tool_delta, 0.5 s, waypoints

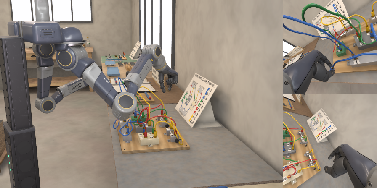R 123 355 1498, 4 100 8, 71 -8 70, 14, tips 15 26 124, 15 67 125, 6 43 74, -10 40 66, -22 39 59. L -176 549 1857, 10 99 8, -85 13 -51, 1, tips 14 -35 124, 16 -57 125, 7 -45 63, -10 -42 56, -22 -42 51. Base. Camera 1524, 0 25 97, 100 1 0

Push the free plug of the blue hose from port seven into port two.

R500500500500500500501t500499500i500500500m500500499r500500499l500500500 L575541479505542468499t504481493i503517493m500499499r500499499l500500499 B500500500
